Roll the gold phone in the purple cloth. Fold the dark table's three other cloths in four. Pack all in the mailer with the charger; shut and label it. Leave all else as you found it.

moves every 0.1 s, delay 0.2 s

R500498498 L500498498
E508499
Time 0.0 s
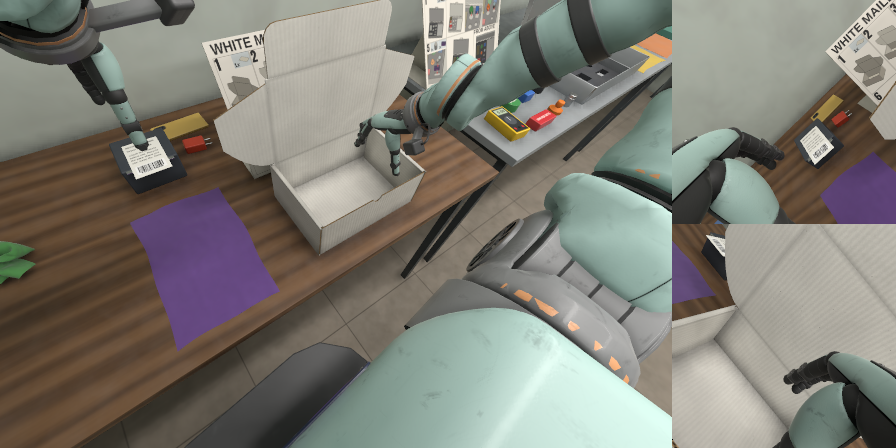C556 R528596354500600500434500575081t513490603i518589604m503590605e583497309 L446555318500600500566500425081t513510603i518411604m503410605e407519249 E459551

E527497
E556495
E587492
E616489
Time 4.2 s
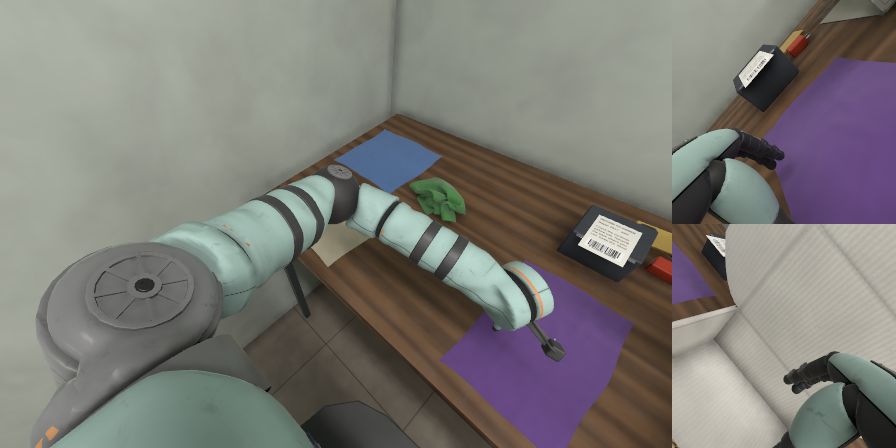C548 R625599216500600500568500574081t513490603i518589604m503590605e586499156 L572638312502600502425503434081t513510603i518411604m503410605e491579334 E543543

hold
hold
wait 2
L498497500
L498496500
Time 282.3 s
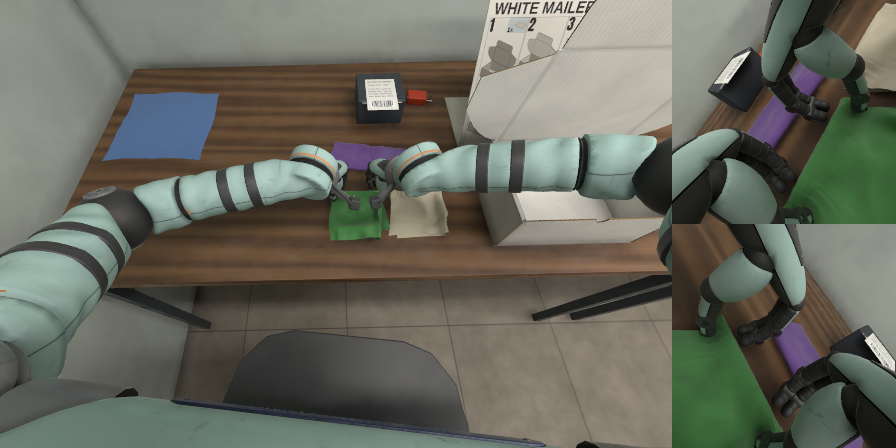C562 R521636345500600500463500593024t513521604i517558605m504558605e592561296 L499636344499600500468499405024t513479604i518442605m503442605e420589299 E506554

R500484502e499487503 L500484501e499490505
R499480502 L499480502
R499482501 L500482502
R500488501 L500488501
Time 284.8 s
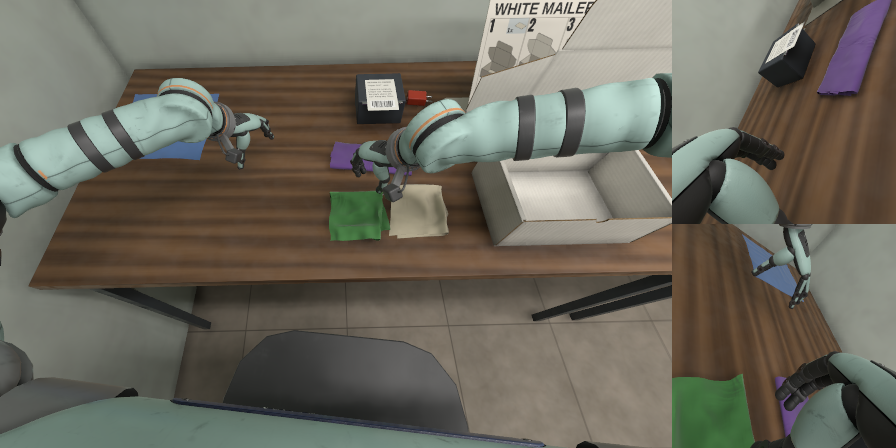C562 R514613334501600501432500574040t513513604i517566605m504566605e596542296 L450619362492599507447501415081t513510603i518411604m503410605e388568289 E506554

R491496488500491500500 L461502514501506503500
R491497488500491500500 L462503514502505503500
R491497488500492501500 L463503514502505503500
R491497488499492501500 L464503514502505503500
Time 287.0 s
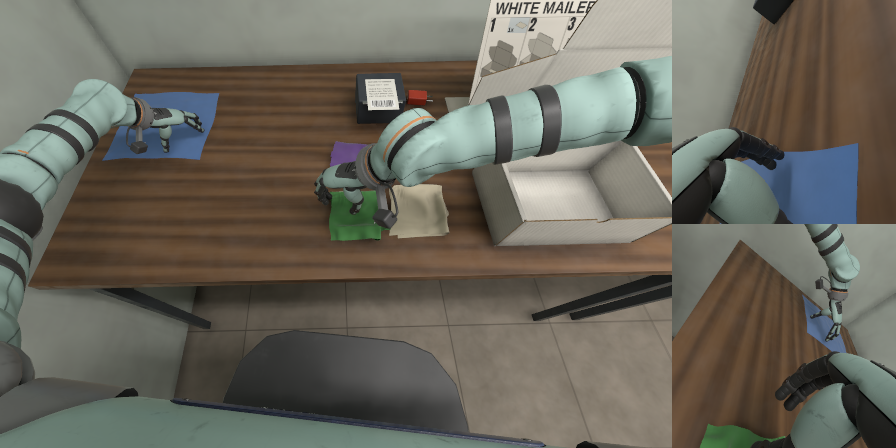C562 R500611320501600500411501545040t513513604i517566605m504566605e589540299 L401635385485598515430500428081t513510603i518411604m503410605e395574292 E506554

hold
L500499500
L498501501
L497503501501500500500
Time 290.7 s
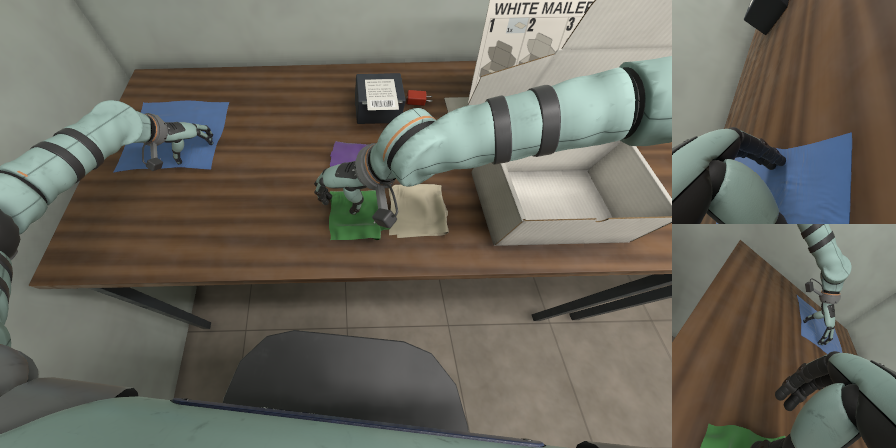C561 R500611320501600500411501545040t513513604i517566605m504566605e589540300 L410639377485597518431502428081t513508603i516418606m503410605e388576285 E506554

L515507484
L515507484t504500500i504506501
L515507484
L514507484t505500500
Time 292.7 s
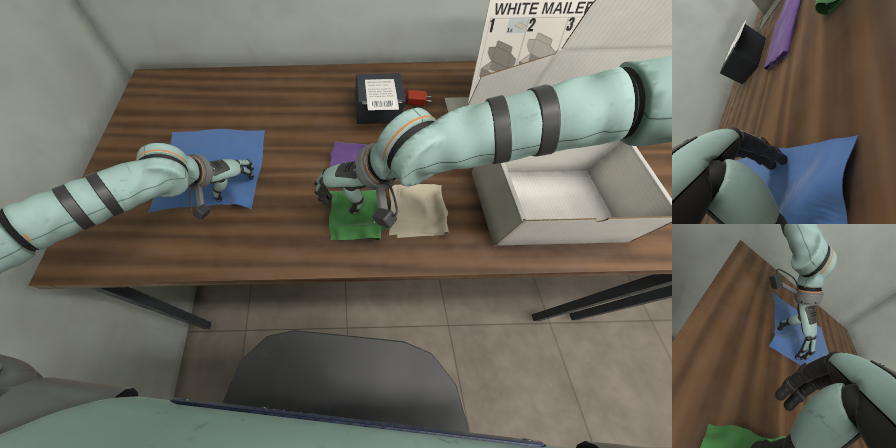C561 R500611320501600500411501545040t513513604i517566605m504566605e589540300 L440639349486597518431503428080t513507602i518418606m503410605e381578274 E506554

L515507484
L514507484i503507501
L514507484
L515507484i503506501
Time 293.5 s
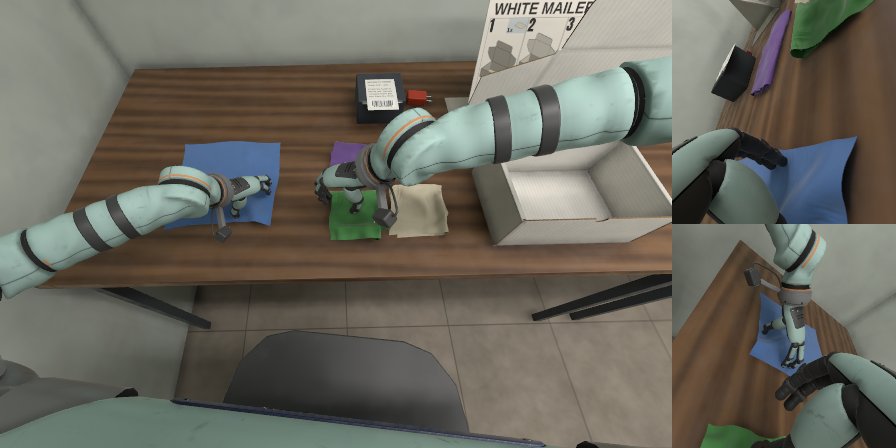C561 R500611320501600500411501545040t513513604i517566605m504566605e589540300 L453639337486597518431503428080t513507602i517419606m503410605e383585271 E506554

L515506484
L515506484
L515506484i504505501
L515506484
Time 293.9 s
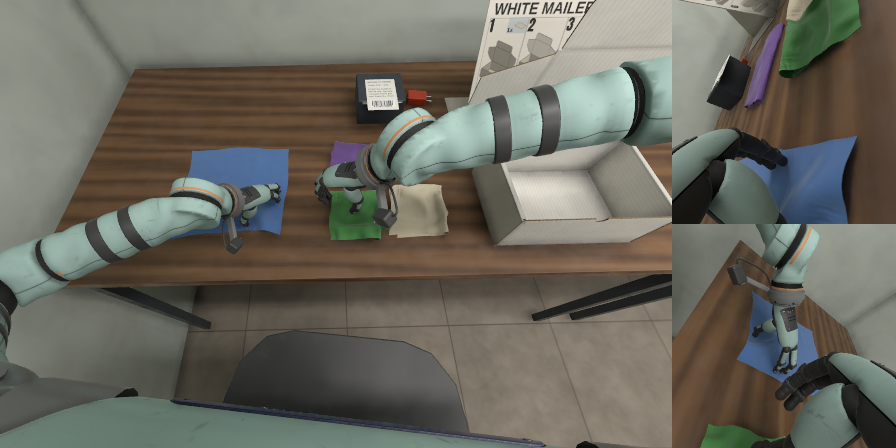C561 R500611320501600500411501545040t513513604i517566605m504566605e589540300 L458639332486597518431503428080t513507602i517419606m503410605e386589270 E506554

L514506484
L514506484
L514506484
L515506485
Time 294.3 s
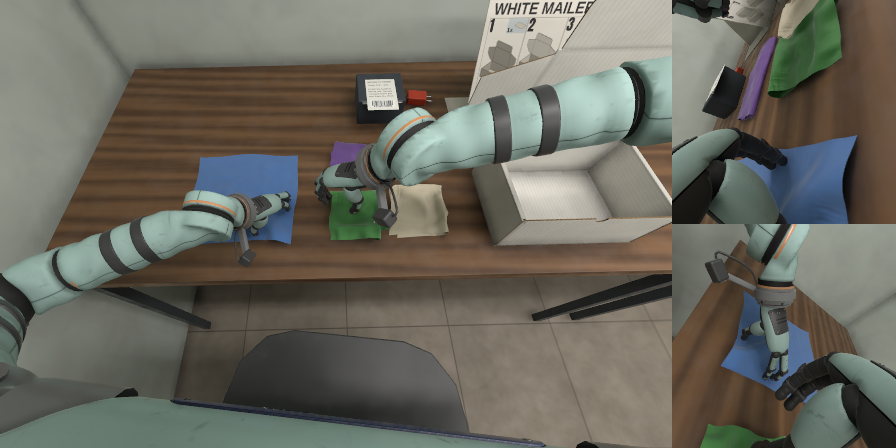C561 R500611320501600500411501545040t513513604i517566605m504566605e589540300 L464639327486597518431503428080t513507602i517418606m503410605e388593269 E506554

L514506485t503499500
L513506486
L511506487
L509505489
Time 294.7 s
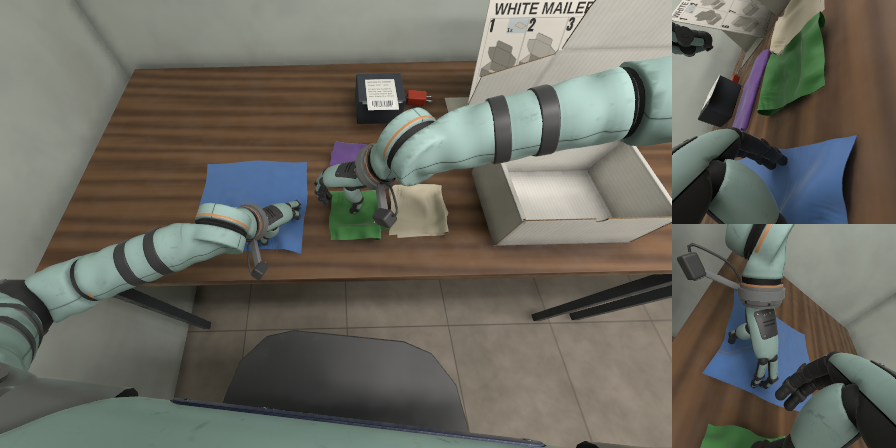C561 R500611320501600500411501545040t513513604i517566605m504566605e589540300 L470639321486597518431503428080t513507602i517418606m503410605e392598268 E506554

L508505491
L505504493
L503504494
L502504496
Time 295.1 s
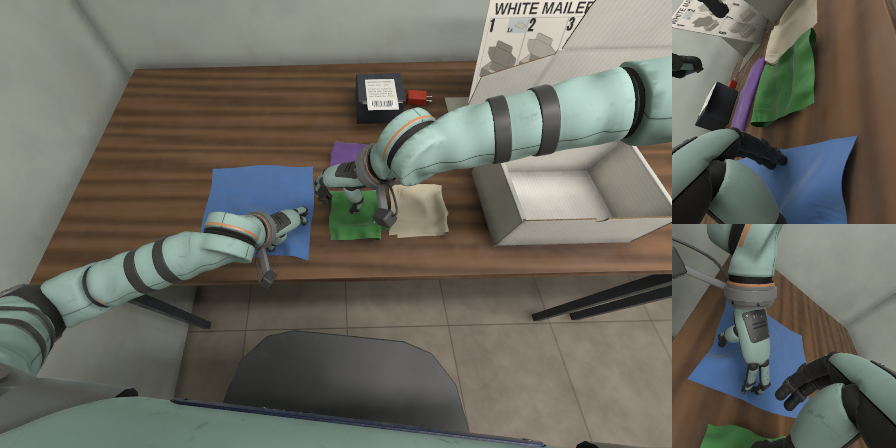C562 R500611320501600500411501545040t513513604i517566605m504566605e589540300 L473639318486597518431503428080t514507602i518418606m503410605e394600267 E506554

hold
Li503506501
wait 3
Li502506501
hold
hold
Lt501499500
Li502507501
hold
hold
Li502508502
hold
hold
Li502507501
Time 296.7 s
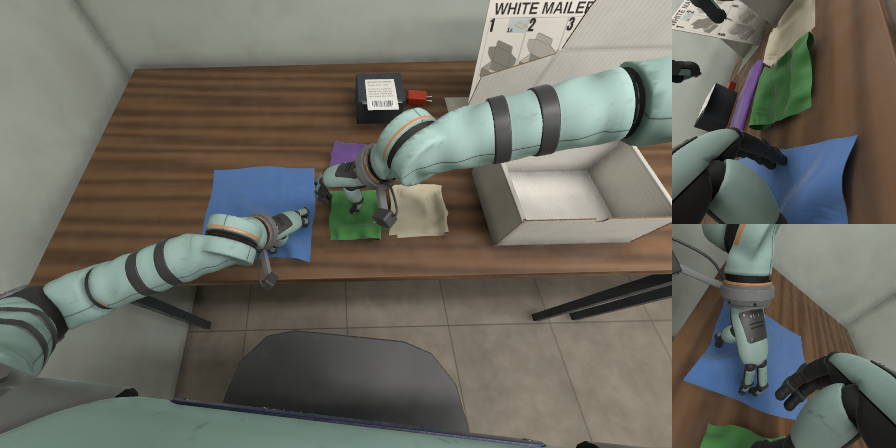C562 R500611320501600500411501545040t513513604i517566605m504566605e589540300 L473639318486597518431503428080t514507602i518419606m503410605e394601267 E506554

hold
Li502506501
hold
Li502505501
hold
hold
hold
Li502505501
Li502504501
hold
hold
hold
Li502503500
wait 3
Li502504501
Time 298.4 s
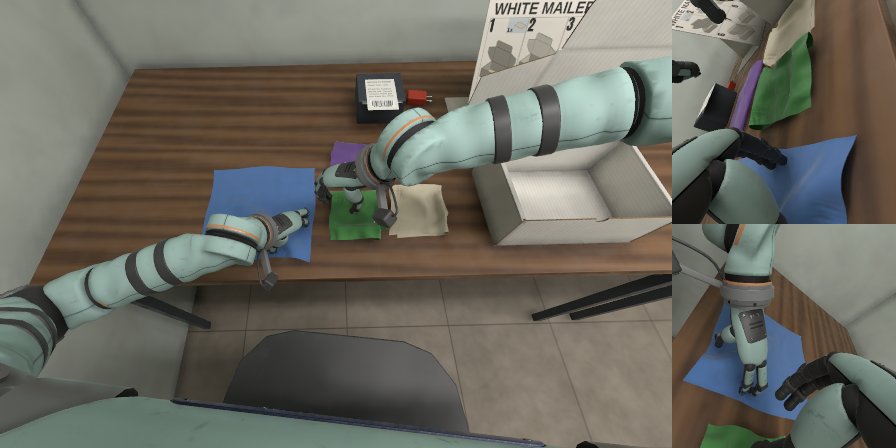C562 R500611320501600500411501545040t513513604i517566605m504566605e589540300 L473639318486597517430503428080t514506602i517418606m503410605e394600267 E506554

Li502505502
Li502506502
Li503505501
hold
Lt499495503i502504501m500502500
R500499499500499500500 L500499499t499486503i501505500m500507500
R499499499 L500493499498501501500t499482503i500510500m500512500
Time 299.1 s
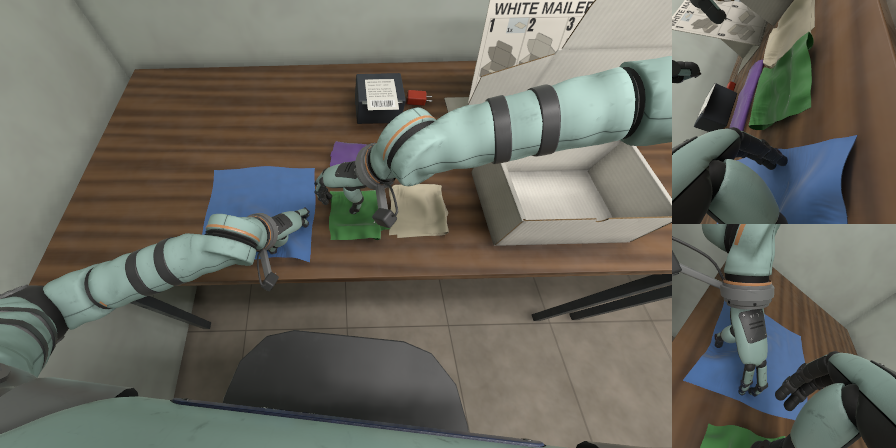C561 R500611320501600500411501545040t513513604i517566605m504566605e589540300 L473639318486597518430503428080t514507602i517418606m503410605e394600267 E506554

R497499498500498501500 L499482500498501501500t499486501i500508499m500512500
R496499497500497501500 L499472501497501500500t499492500i500507499m500512500
R494499496500495501500 L496474503497505499500t500495499i500507499m500512500
R492499496500494501500 L493482506497510499500t500501500i500504500m500511500
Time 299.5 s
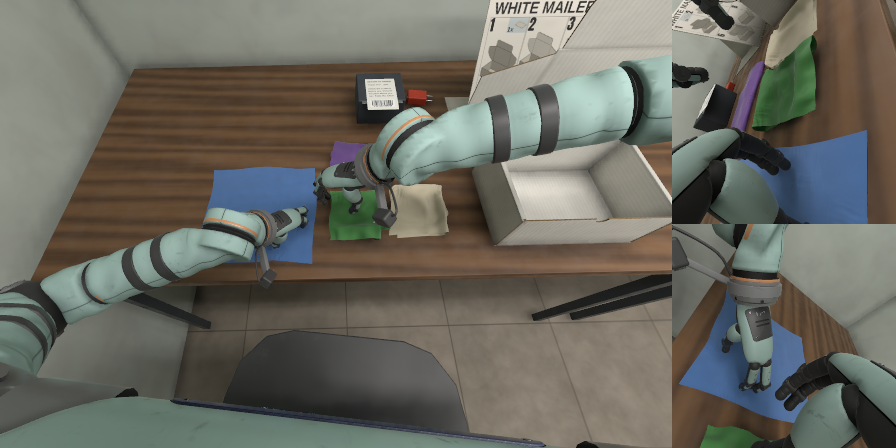C562 R499611319500600500409500542040t513513604i517566605m504566605e588540300 L473634318486598515430501429053t513491605i518428606m503422605e394598271 E506554

R489500494500493500500 L488486513496512499500t500499500i500504500m500505500
R488502493500492500500 L483488520496513498500t500498500i500503500m500501500
R486503493500492500500 L480490525497513498500t501483497i499512498m500504499
R484503492500492500500 L478492528497513498500t500499500i500501500m500502500
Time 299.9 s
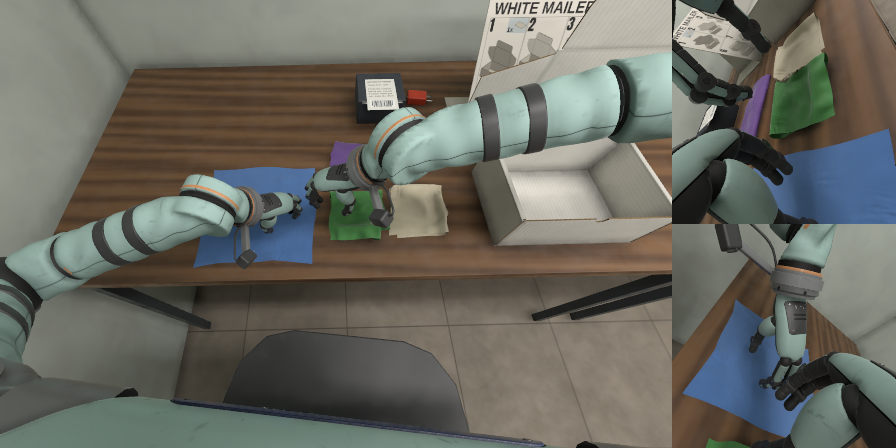C562 R495612318500600500406500533040t513513604i517566605m504566605e584540302 L469626322489599512420498440043t513489605i518433606m503433605e387586275 E506554

R483503492501492500500 L479493530497513498500
R483504493501492500500 L481494529497513498500
R481504494500492500500 L486496527497513499500
R479505495500493501500e478504504 L491497525497513499500
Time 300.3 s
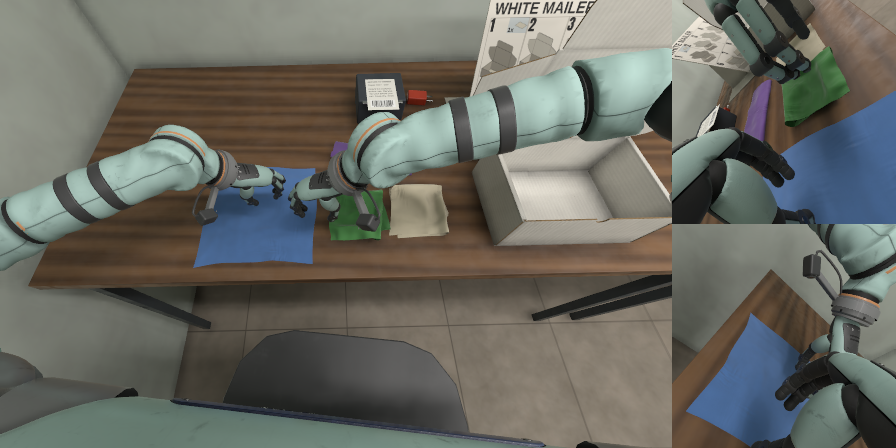C562 R488614315500600500402500521040t513513604i517566605m504566605e577541304 L460623335494600508409498457037t513485605i518436605m503435605e383576279 E506554

R477506496500494501500 L494499522497512499500
R474506495500494500500 L496500521498511499500
R471508495500494500500 L496501520498511500500
R468509495500494501500 L496501520498511500500
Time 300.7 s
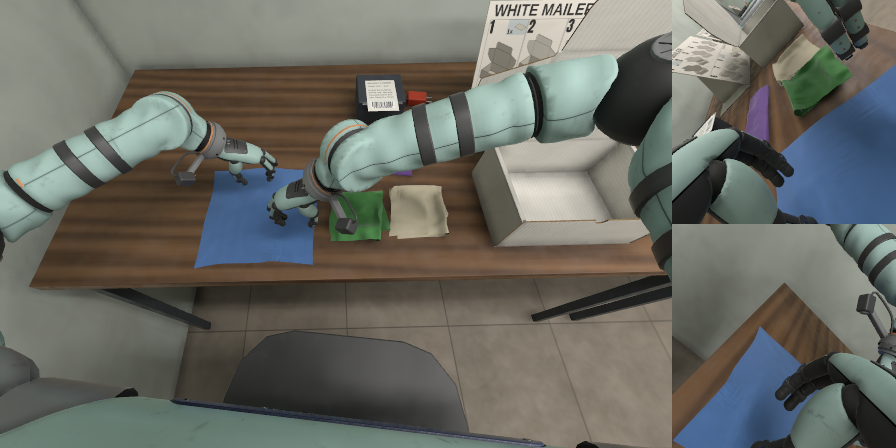C561 R478617314500600500401500511040t513513604i517566605m504566605e566544306 L455624346498600504403499475039t513487605i518435605m503435605e389576286 E506554

R467509495500495501500 L497502519498510500500
R467509496501495500500 L498502517498510500500
R474507496501496500500 L499502512498508500500
R483504497501497501500 L500501507499505500500
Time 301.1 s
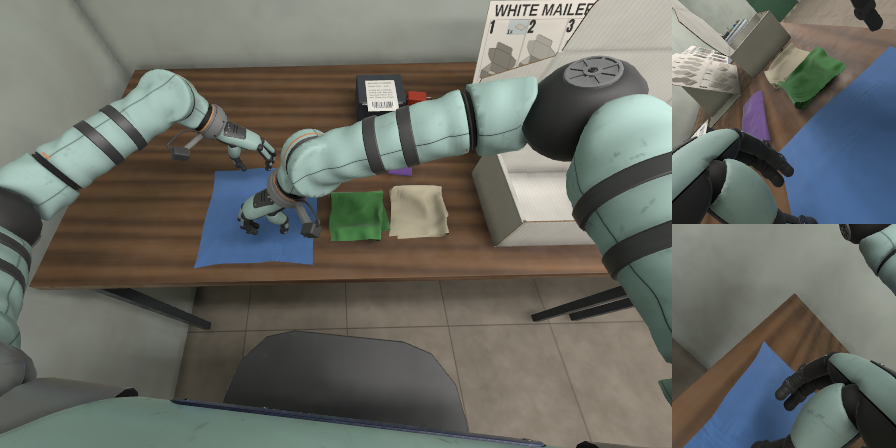C562 R463622312500600499400500502040t513513604i517566605m504566605e552551305 L454625355499600500400499492040t513487605i518435605m503435605e397576293 E506554

R492502498 L501499503
hold
R501498498
L501499499500500500500
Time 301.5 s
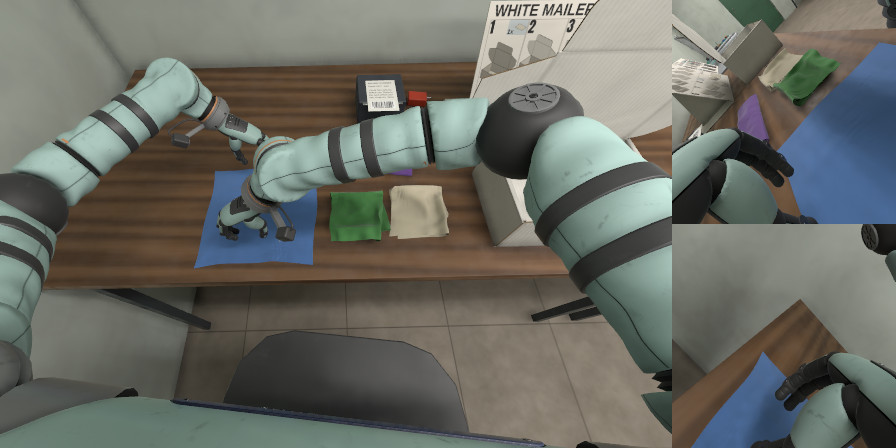C562 R456624311500600500400500498040t513513604i517566605m504566605e548554304 L453626359499600499400499498040t513487605i518435605m503435605e400576296 E506554

hold
R501499499
hold
hold
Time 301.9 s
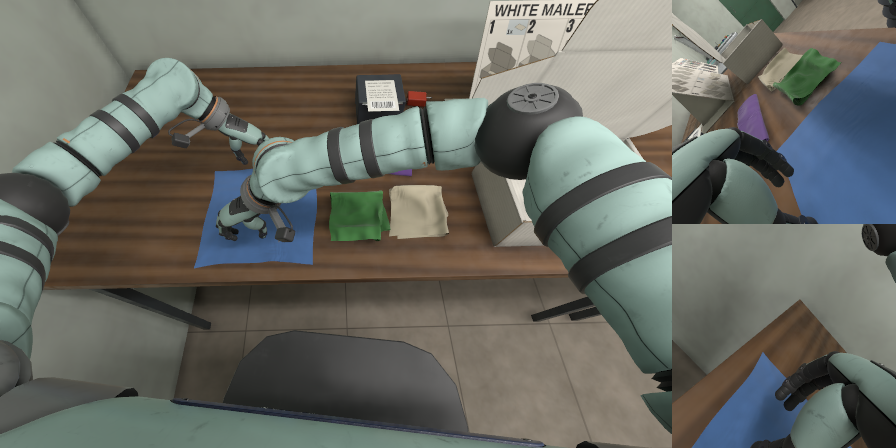C561 R456624311499600500400499498040t513513604i517566605m504566605e548554304 L453626359500600499400499498040t513487605i518435605m503435605e400576296 E506554

hold
R502498499
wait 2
R500504498 L501502499
R500510497 L502508500
R499518496 L503515502501500500500
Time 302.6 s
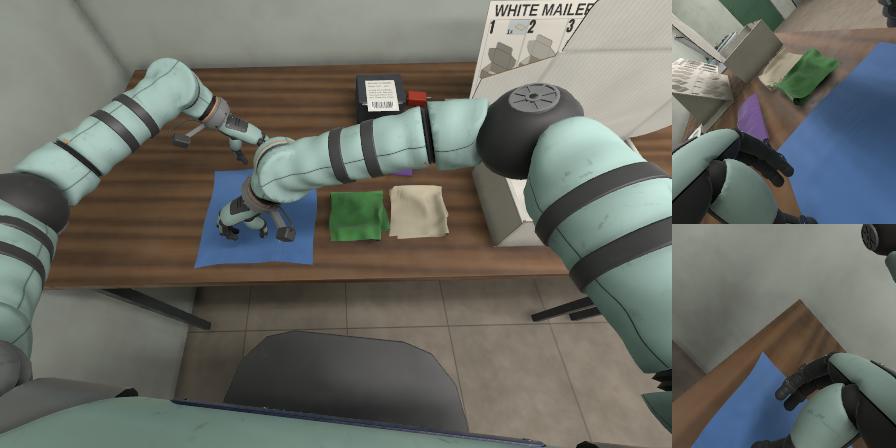C561 R457624311499600500400499498040t513513604i517566605m504566605e548555304 L453626359499600499400499498040t513487605i518435605m503435605e401577296 E506554

R499523495 L503519502
R499520496500501499500 L503516501
R500513497 L503510501
R500505497500500500500 L502504500
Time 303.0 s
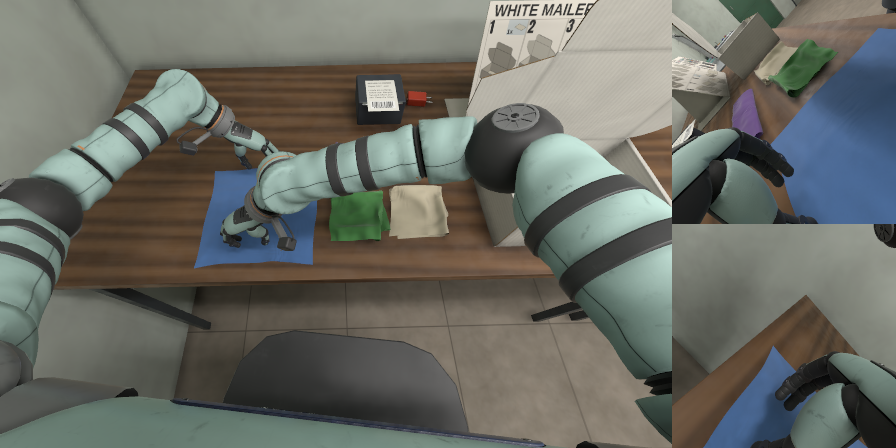C562 R456633310500600500400500498040t513513604i517566605m504566605e545561302 L454634360500600499400500499040t513487605i518435605m503435605e404580296 E506554

hold
R501498499
hold
R501499499
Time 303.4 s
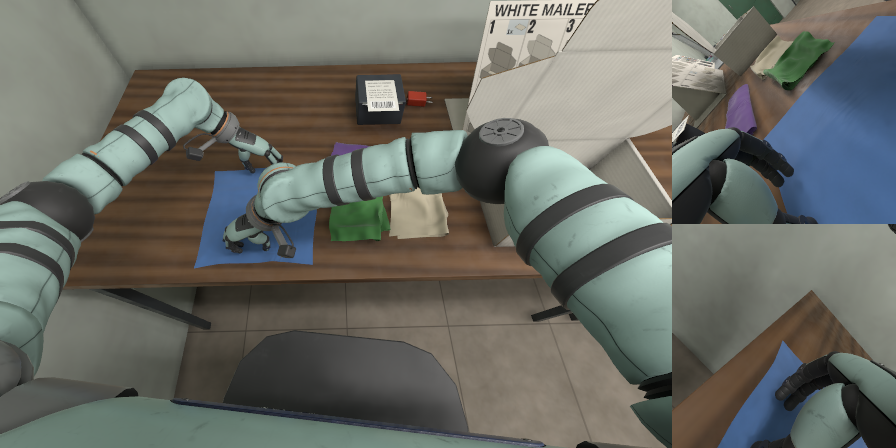C561 R456636310500600500400500498040t513513604i517566605m504566605e545562302 L455636360500600500400500499040t513487605i518435605m503435605e405581296 E506554

R501503499 L501502499
R501505499 L501505499501500500500
R501505499500500501500 L501504499
R501504499 L501503498
R501502499
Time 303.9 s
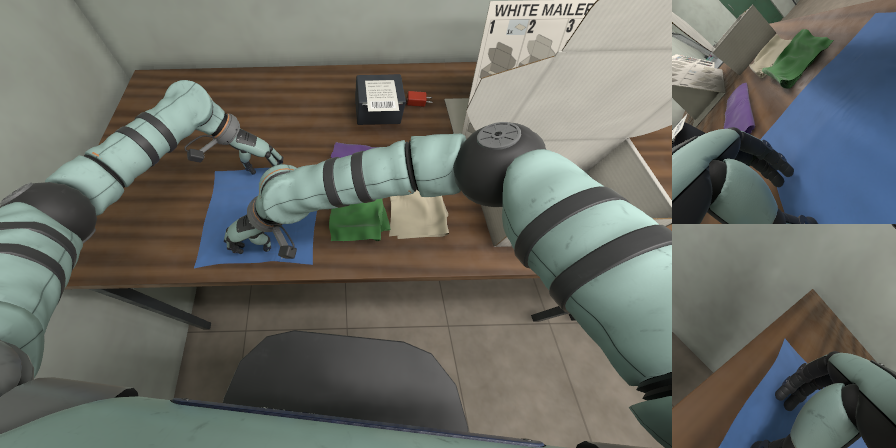C561 R456638310500600500400500498040t513513604i517566605m504566605e545564301 L455638361500600500400500498040t513487605i518435605m503435605e406582296 E506554

R501501499 L501499499
R501501499 L501499499
L501501499
R501502499 L501502499
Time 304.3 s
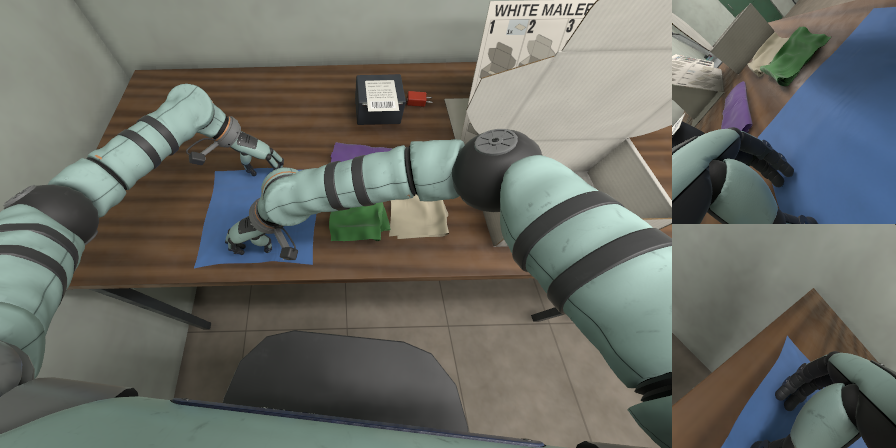C561 R455639310499600500400499498040t513513604i517566605m504565605e545565301 L455639361500600500400500499040t513487605i518435605m503435605e406583296 E506554

L500502499m500499500
Li500499500
L500503499
Rm500501500 Lt500500499
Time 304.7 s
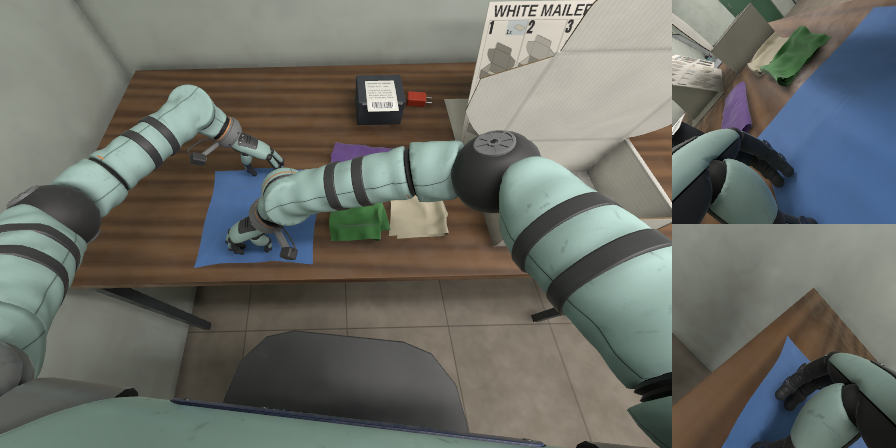C561 R455639311500600500400500498040t512513604i517566605m504565605e544566302 L455639361500600501400500498040t513487605i518435605m503435605e406583297 E506554

hold
Lm500498500
L500502499t500499500i500498500m500498501
Rm500501501
Rt501501501
Rt500503501i500498501m500498501 Lt500497500i500502500m500501500
Rt500505500i500495500m500495500 Lt500495500i500505500m500504500
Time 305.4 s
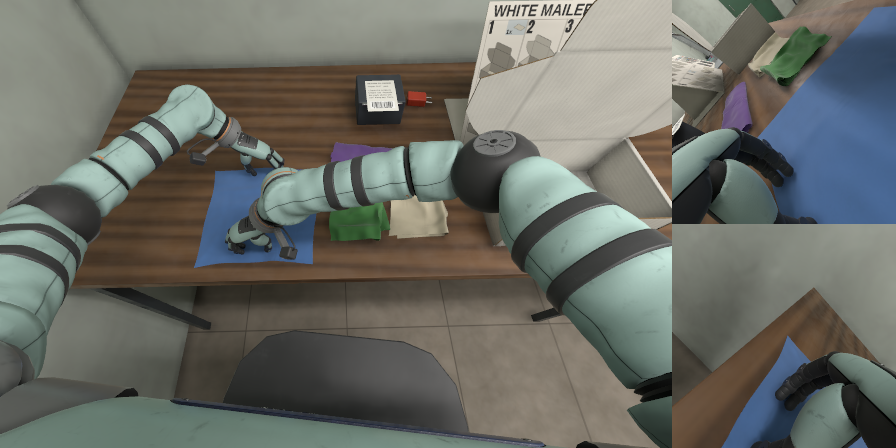C561 R455639311500600500400500498040t513513605i517566605m504565605e544566302 L455639361500600501400500498040t513487604i518435605m503435605e406583297 E506554

Rt500506500
Ri500495500m500495500 Lm500504500
R501502499i500496500m500495500 Lt500496500i500504500m500504500
Rt500506499i500496500m500495500 L500503499t500496500i500504500m500504500
Rt500506499i500495500m500495500 Li500504500m500504500
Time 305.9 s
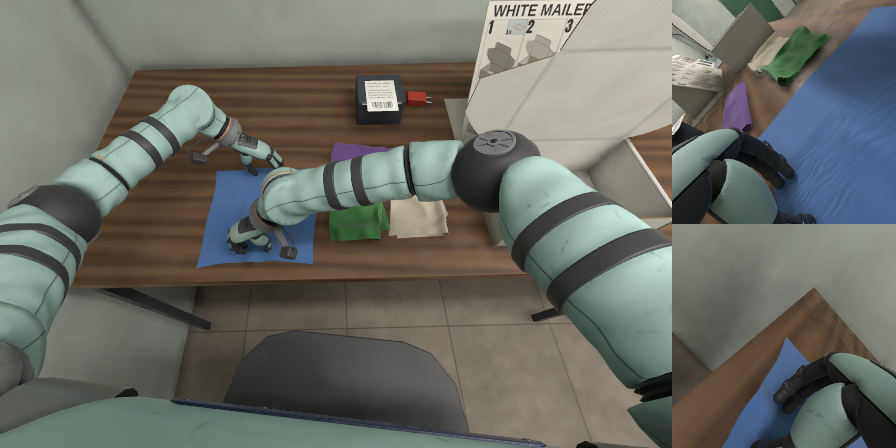C561 R455639311500600500400500498034t512514605i517561605m504560605e544565302 L455639361500600500400500498033t513484604i518438605m504439605e406583297 E506554

Rt500506500i500495500m500495500 Lt500496500i500504500m500504500
Rt500505500m500495500 L499502499t500496500i500504500m500504500
Rt500504500i500495500m500495500 Lt500495500i500504500m500504500
Rt500506500i500495500m500495500 Li500504500m500504500
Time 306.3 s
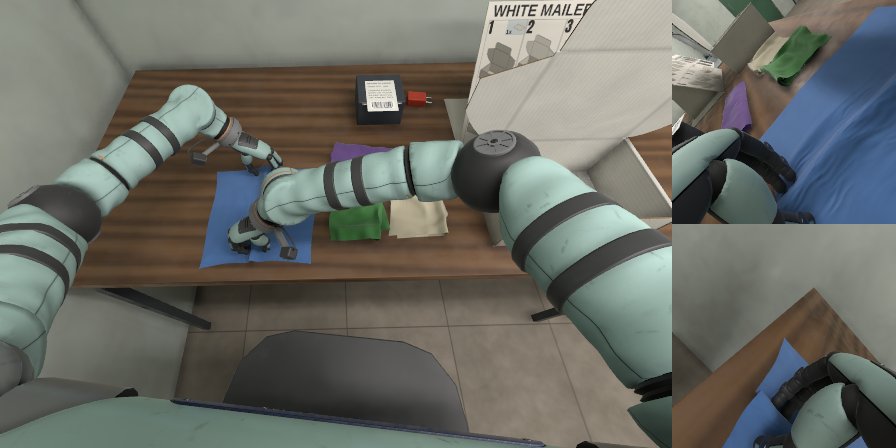C561 R455639311500600500400500498024t512519605i517556605m504554605e544566302 L455639361500600500400500498027t512482604i518442605m504443605e406583297 E506554

Ri500495500m500495500 L500503499t500495500i500504500m500504500
Rt500506500i500495500m500495500 Lt500495500i500504500m500504500
Rt501507500i500495500m500495500 Lt500495500i500504500m500504500
Rt501508500i500495500m500495500 L501502499t500494500i500504500m500504500
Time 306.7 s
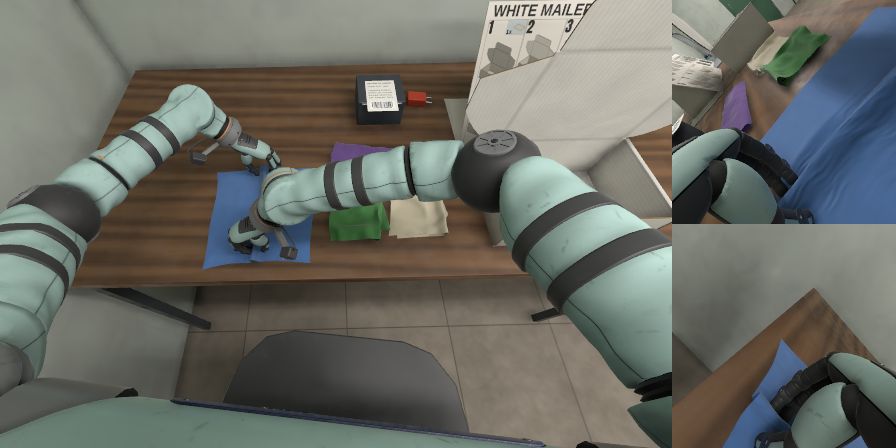C561 R455639311500600500400500498016t512521605i517550605m504549605e544566302 L455639361500600501400500498020t512480605i518446605m504448605e406583297 E506554

Rt501508499i500494500m500495500 Lt500493499i500504500m500504500
R500502499t501510499i500494500m500495500 Li500504500m500504500
Rt500510499i500494499m500495500 L500503499t501493499i500504500m500504500
R500501499i500494498m500495499 Lt501495500i500504500m500504500
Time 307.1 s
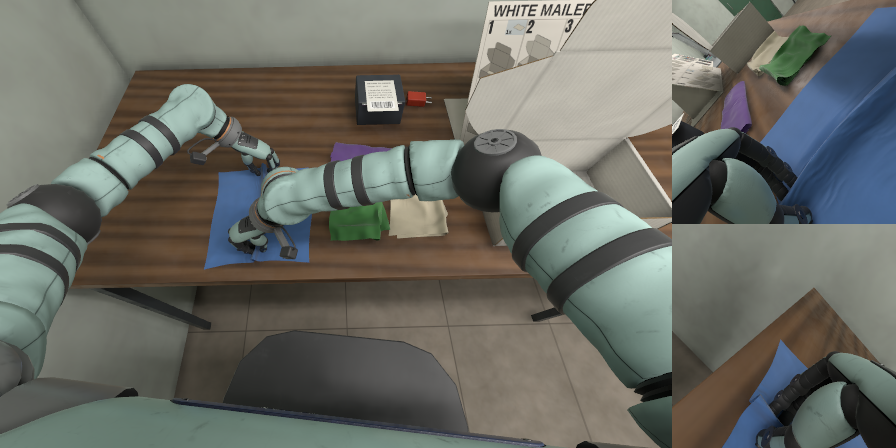C561 R456639311500600500400500498006t512525605i517545606m504543606e544565302 L455639361499600500400499498012t512476605i518451605m504452605e406583297 E506554

Rt500507500m500497500 Li500504500m500504500
R501502499t501510497i500493497m500497498 L499502499t500496500i500504500m500504500
Rt503524490i498485493m501492495 Lt500496500i500504500m500504500
Rt505536480i496476486m501487492 Lt500495500i500504499m500504500
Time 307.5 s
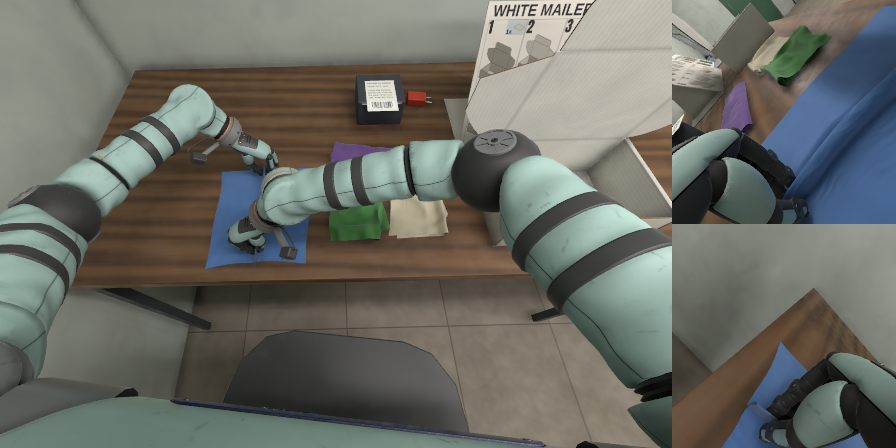C561 R455639310500600500400500498000t512529606i518542605m503540606e544565302 L455639361500600500400500498002t513471604i518456605m504457605e406583297 E506554

Rt505538478i495475485m502486491 Lt500495500i500504499m500504500
Lt501493498i499504499m500502499
Lt502479491i498513494m501506496
Rm502486492 Lt504467482i497522488m501511493
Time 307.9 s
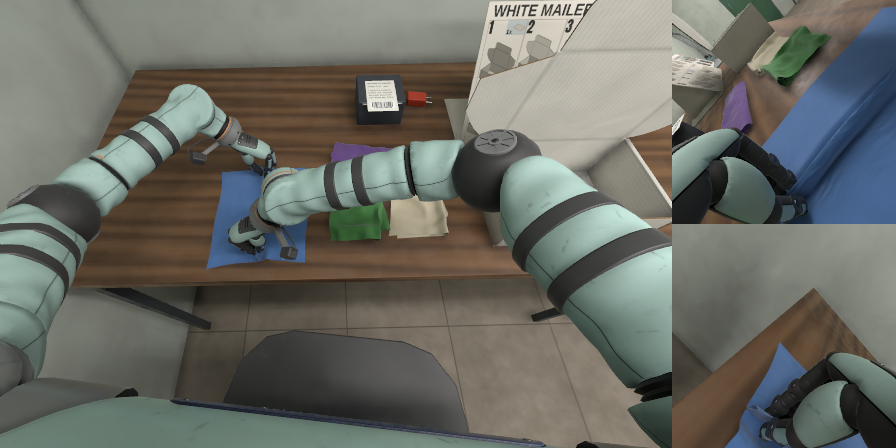C561 R456639310500600500400500498000t513530605i518540605m503540606e545565302 L455639361500600501400500498000t513469605i518458605m503460606e406583297 E506554

R501503499 Lt505464479i497524486m501512492
Lm500512493
R501502499
L501503499
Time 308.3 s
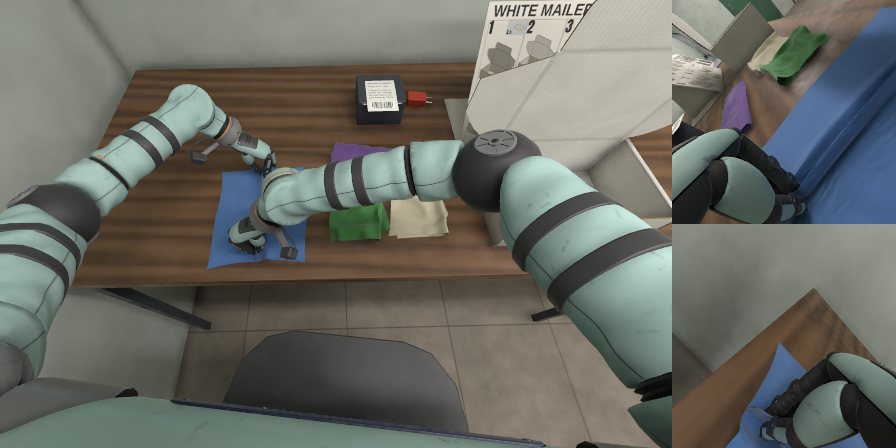C561 R455639310500600500400500498000t513530605i518541605m503540606e545566302 L455639361499600500400499498000t513468604i518459605m504463604e406583297 E506554

hold
R501503499
L501502499
hold
R501502499
L500503499
hold
R501503499 L500502499
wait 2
R501502499
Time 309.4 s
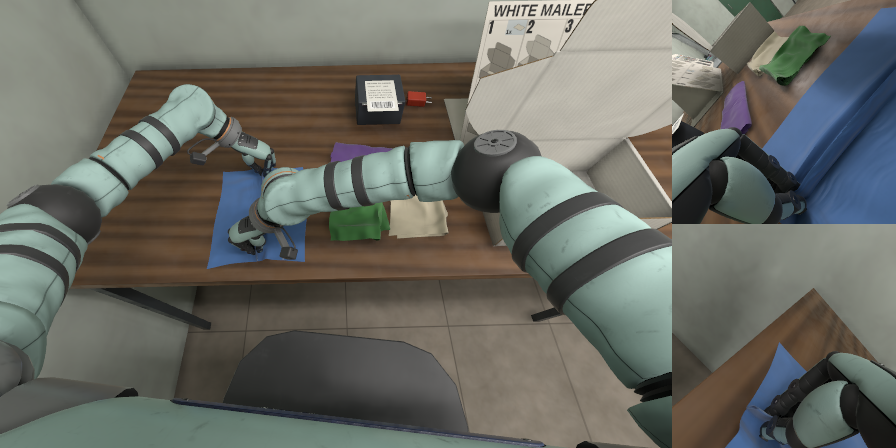C561 R455639310500600500400500498000t513530605i518541605m503540606e544566302 L455639361500600500400500498000t513468604i518459605m504463604e406583297 E506554

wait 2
R501500499 L500500499
R501496499 L500497499
R500490499t505538478 L499490499
R499484499 L499483499500501500500
R499481498 L499480499
R498480498500501500500 L498479500
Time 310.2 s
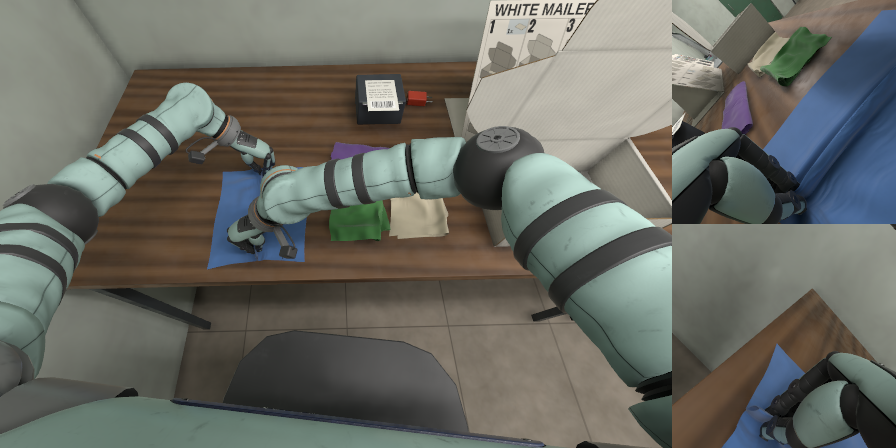C562 R455636310500600500400500498000t513530605i518540605m503540606e545563302 L454637360500600500400500499000t513468604i518459605m504463604e405581296 E506554

R497480499 L498480500
R497481499 L497481500
R497481499 L496481500
R496481499 L496481500
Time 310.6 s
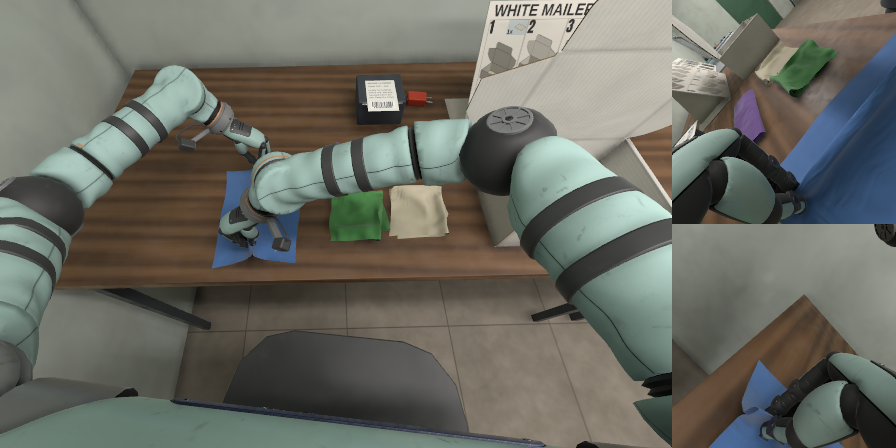C561 R454628310500600500400500499000t513530605i518540605m503540606e545557303 L453628361499600500400499499000t513468604i518459605m504463604e402577297 E506554

R496480499 L496480500
R496481499 L495480499
R495481499 L494480500t505465480
R494482499 L494481500
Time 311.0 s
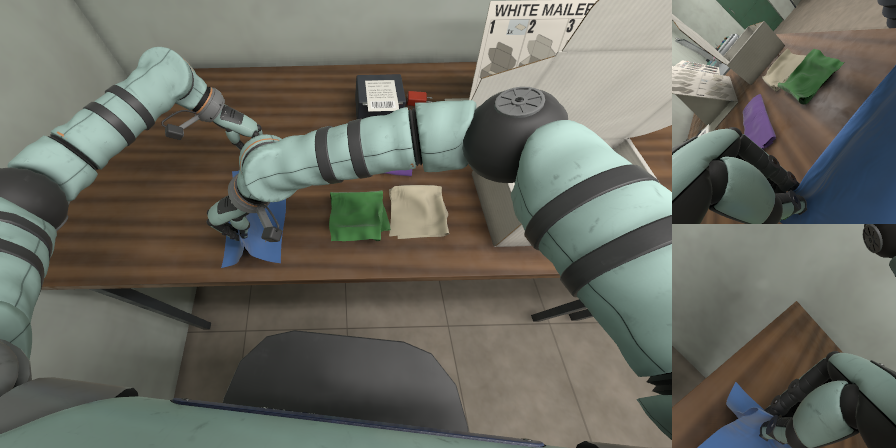C561 R452619311500600500400500499000t513530605i518540605m503540606e544553304 L451620361499600500400499499000t513468604i518459605m504463604e400573297 E506554

R494482499 L493482500
R494483499 L494483500
R496487499 L496487500
R498492499 L497491500
